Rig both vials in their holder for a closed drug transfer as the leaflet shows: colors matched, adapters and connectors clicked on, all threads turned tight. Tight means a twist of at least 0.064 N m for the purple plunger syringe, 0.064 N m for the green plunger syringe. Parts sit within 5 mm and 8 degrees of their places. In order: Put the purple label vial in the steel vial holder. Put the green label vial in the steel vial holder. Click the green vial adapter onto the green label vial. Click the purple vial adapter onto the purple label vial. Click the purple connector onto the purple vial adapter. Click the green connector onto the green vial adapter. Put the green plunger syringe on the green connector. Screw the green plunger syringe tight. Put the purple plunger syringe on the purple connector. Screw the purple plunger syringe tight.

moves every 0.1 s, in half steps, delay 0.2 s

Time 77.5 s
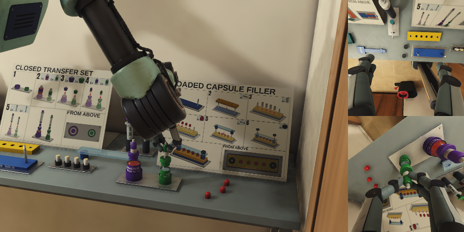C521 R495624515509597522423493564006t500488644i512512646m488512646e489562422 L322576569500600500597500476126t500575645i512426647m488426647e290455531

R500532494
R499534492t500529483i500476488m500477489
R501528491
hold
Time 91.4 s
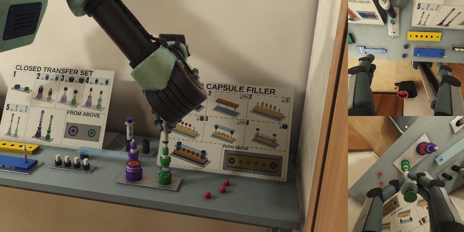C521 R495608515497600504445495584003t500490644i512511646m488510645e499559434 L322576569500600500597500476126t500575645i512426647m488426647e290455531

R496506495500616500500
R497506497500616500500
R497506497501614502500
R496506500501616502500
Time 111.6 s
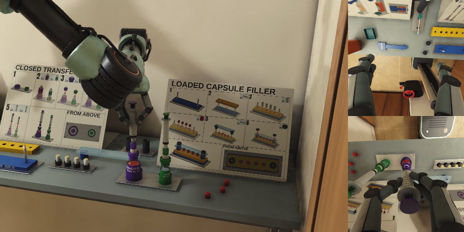C521 R471606522499600502405499532010t500487643i512514646m488515645e467554441 L282576570500600500597500477126t500575645i512426647m488426647e251455532

R498508494500614500500
R496508495501614502500
R497508497501616502500
R497508497500616500500
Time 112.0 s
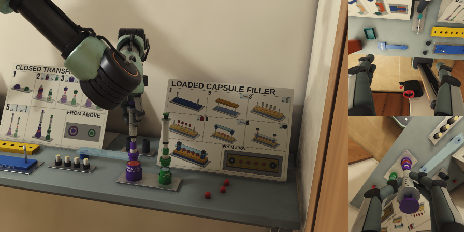C521 R470606521501600501457499590010t500487644i512514646m488514645e467555441 L282576570500600500597500477126t500575645i512426647m488426647e251455532

R497508499500616500500
R497508499500616500500
R497508499500616500500
R497508499500616500500
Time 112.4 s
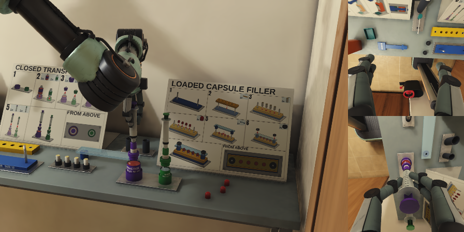C521 R469606521502600501535498594010t500487644i512514646m488514645e465556442 L282576570500600500597500477126t500575645i512426647m488426647e251455532

R500508500501614502500
R500508500501614502500
R500508500500616500500
R500508500500614500500
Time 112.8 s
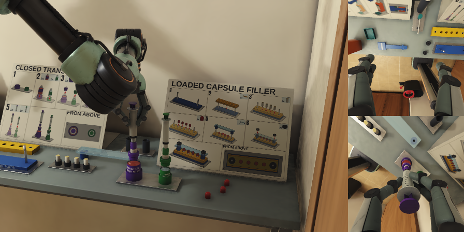C521 R469606522502600500592498540010t500487644i512514646m488514645e464557443 L282576570500600500597500477126t500575645i512426647m488426647e251455532

R502508499500616500500
R502508499501612502500
R504508499499608503500
R503508497498598501500
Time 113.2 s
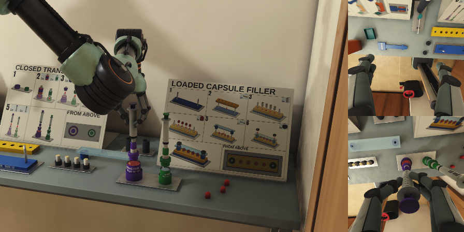C521 R469607522501600499593498462010t500487644i512514646m488514645e463558444 L282576570500600500597500477126t500575645i512426647m488426647e251455532

R501508497500582500500
R501508497500568500500
R501506497500548500500
R501506497500534500500
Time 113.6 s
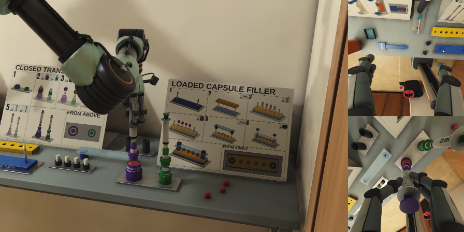C521 R470607523500600499548499412010t500487644i512514646m488514645e463558445 L282576570500600500597500477126t500575645i512426647m488426647e251455532

hold
R500506496501506502500
hold
hold
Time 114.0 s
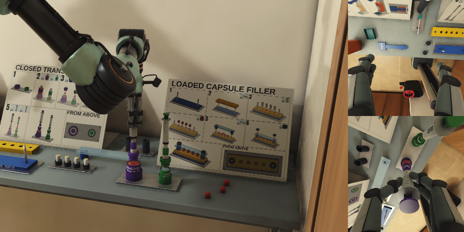C521 R470607523500600499524499403010t500487644i512514646m488514645e464558445 L282576570500600500597500477126t500575645i512426647m488426647e251455532

R500506496498500501500t500513495i500488496m500488496
Rt500504499i500496499m500496499
R499504498t500499500i500501500m500501500
R499504498500494500500t500498500i500502500m500502500
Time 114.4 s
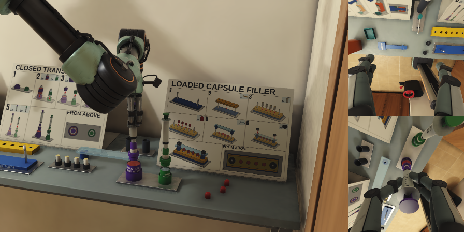C521 R470607523500600499524499403010t500487644i512514646m488514645e464558444 L282576570500600500597500477126t500575645i512426647m488426647e251455532

R499502498500476500500t500497500i500503500m500503500
R499500496500454500500t500496500i500504500m500504500
R499498496500426500500
R496496495500404500500i500503500
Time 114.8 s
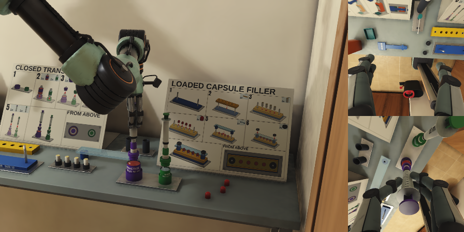C521 R470607523500600498531499405016t500484644i512517646m488517646e463558445 L283576570500600500597500477126t500575645i512426647m488426647e251455532

R496496495500394500500t500497500i500502500m500502500
R498496494500392500500t500497501i500502501m500502501
R499496496500392500500t500497501
R499496496500394500500
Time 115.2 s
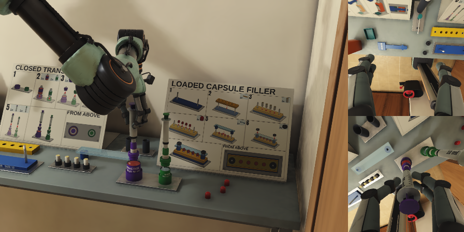C521 R469607522501600498580498440022t500480644i512520646m488520646e463558444 L283576570500600500597500477126t500575645i512426647m488426647e251455532

R500498496500408500500i500501500
R500498496500428500500t500499500
R499498496501458502500
hold
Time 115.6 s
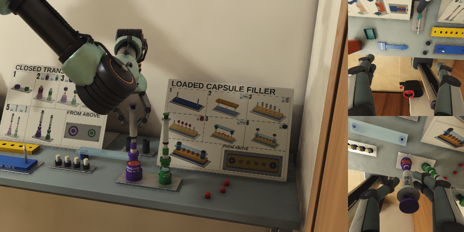C521 R469607522502600499600498509027t500478645i512522647m488522647e464558444 L283576570500600500597500477126t500575645i512426647m488426647e251455532

hold
hold
Rt500504500i500495500m500495500
hold
Rt500504500i500495500m500495500
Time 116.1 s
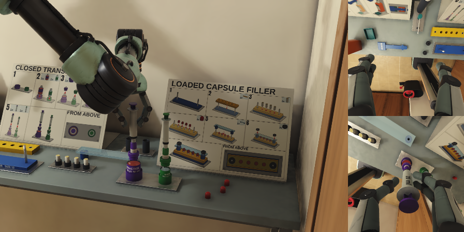C521 R469607522501600499596499527027t500477645i512522647m488522647e464557443 L283576570500600500597500477126t500575645i512426647m488426647e251455532

Rt500504500i500494500m500495500
Rt500504500i500494500m500495500
Rt500504500i500494500m500495500
Rt500501500i500499500m500499500
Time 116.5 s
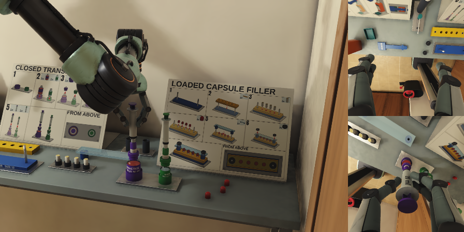C521 R469607522501600499596499527016t500482645i512516647m488516647e464557443 L283576570500600500597500477126t500575645i512426647m488426647e251455532

Rt500512495i500491496m500491496
Rt500523488i500482491m500482491
Rt500531482i500476487m500476488
R499502498t500529483
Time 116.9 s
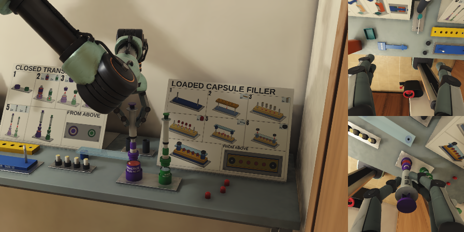C521 R469607522501600499596499527012t500484645i512513647m488513646e464557443 L283576570500600500597500477126t500575645i512426647m488426647e251455532

R499508496
R498512494i500476489
R497518492
R498520494500506500500
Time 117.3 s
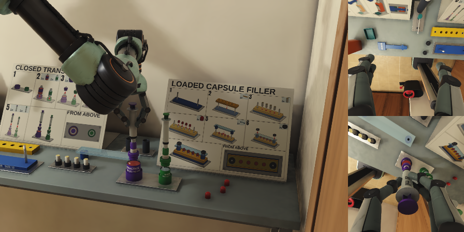C521 R469607522501600500596499527009t500486644i512512646m488513646e464558443 L283576570500600500597500477126t500575645i512426647m488426647e251455532

R499520496498518501500
R500520496499532503500
R500520496499542503500
R500520496499548503500
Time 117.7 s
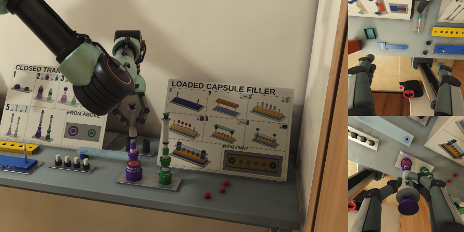C521 R469607522503600500598497519009t500486643i512513646m488513646e463558443 L282576570500600500597500477126t500575645i512426647m488426647e251455532

R499520496497552503500
R500520496499554503500
R500520496499554503500
R500520496499552503500
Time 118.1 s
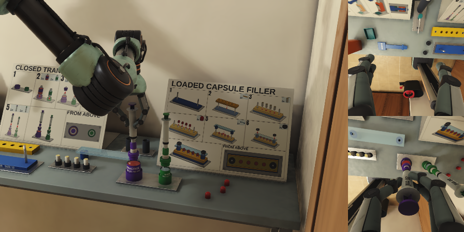C521 R469607522502600499599498486009t500486643i512513646m488513646e463559444 L282576570500600500597500477126t500575645i512426647m488426647e251455532

R500518496499552503500
R500518496499546503500
R500518496499538503500
R500518496499524503500
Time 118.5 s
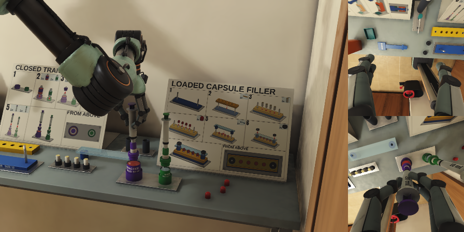C521 R469608522502600499588498453009t500486643i512513646m488513646e462559444 L282576570500600500597500477126t500575645i512426647m488426647e251455532

hold
hold
R502514495t500521489i500482492m500482492
R502510495t500507497i500493498m500494498
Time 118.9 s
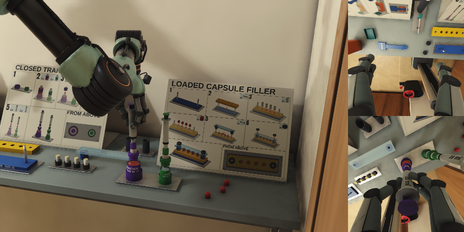C521 R469608522502600499581498441009t500486643i512513646m488513646e462559445 L282576570500600500597500477126t500575645i512426647m488426647e251455532

R503508497t500499500i500501500m500501500
R501506497t500498500i500502500m500502500
Rt500498500i500503500m500503500
Rt500497500i500504500m500504500
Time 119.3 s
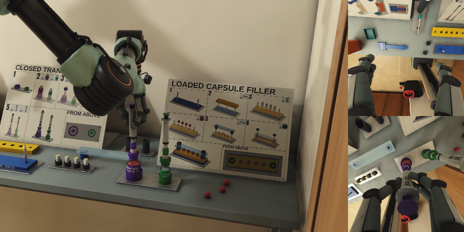C521 R469608522501600498581498441012t500484644i512514646m488514646e463559444 L282576570500600500597500477126t500575645i512426647m488426647e251455532

Rt500491501i500510500m500510500
Rt500491501
Rt500495501
Rt500498501i500502501m500502501
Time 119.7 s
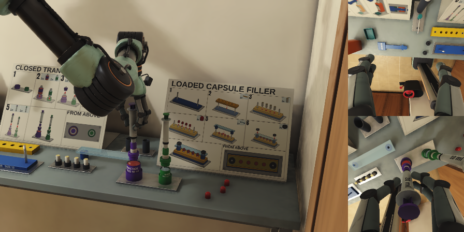C521 R469608522501600498581498441025t500478644i512521646m488521646e462559444 L283576570500600500597500477126t500575645i512426647m488426647e251455532

R500500494504500499500t500491501i500509501m500509501
R500502489510500492500t500487500i500512500m500512500
R494506477518500485500t500489500i500511500m500511500
R482512462524498478500
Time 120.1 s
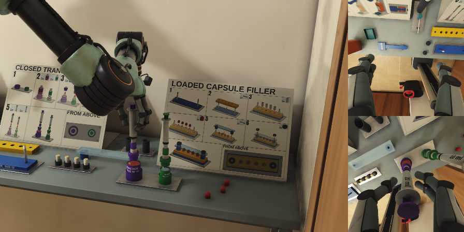C521 R469609522502600500581499441041t500470646i512528647m488529647e463559443 L283576570500600500597500477126t500575645i512426647m488426647e250455532

R460518444524498478500
R439524427520500484500
R427530418514502491500
R431532417
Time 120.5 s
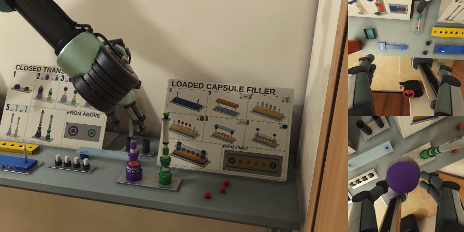C521 R464612514516598515581496441057t500462645i512537647m488537647e466551429 L283576570500600500597500477126t500575645i512426647m488426647e250455532

R443530425
R456524439499500503500
R475514462
R489508483
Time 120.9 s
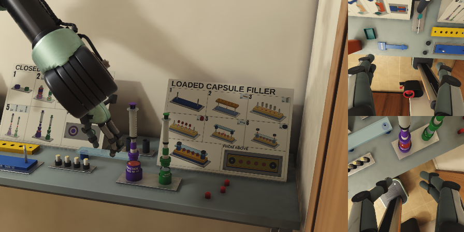C521 R451618498518596519580497440057t500462645i512537647m488537647e458548412 L282576570500600500597500477126t500575645i512426647m488426647e251455532

R499502496
hold
hold
hold
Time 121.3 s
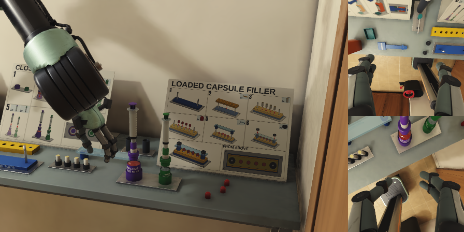C521 R449620495518597519580497440057t500462645i512537647m488537647e455548408 L283576570500600500597500477126t500575645i512426647m488426647e251455532

hold
hold
hold
hold
hold
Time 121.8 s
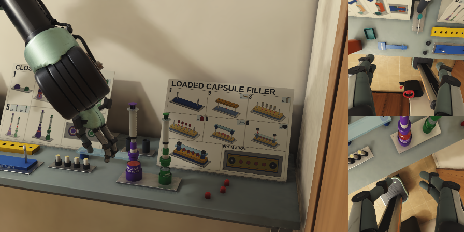C521 R449620495518597519580497440057t500462645i512537647m488537647e456548408 L283576570500600500597500477126t500575645i512426647m488426647e251455532

hold
hold
hold
hold
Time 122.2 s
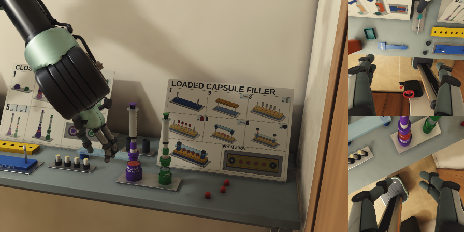C521 R449620495518597519580497440057t500462645i512537647m488537647e456548408 L283576570500600500597500477126t500575645i512426647m488426647e251455532

hold
hold
hold
hold
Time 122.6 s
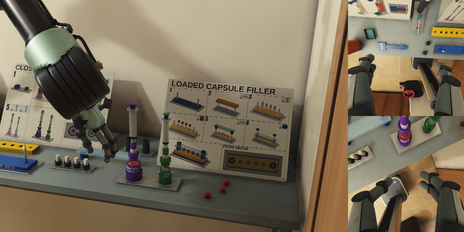C521 R449620495518597519580497440057t500462645i512537647m488537647e456548408 L283576570500600500597500477126t500575645i512426647m488426647e251455532

done
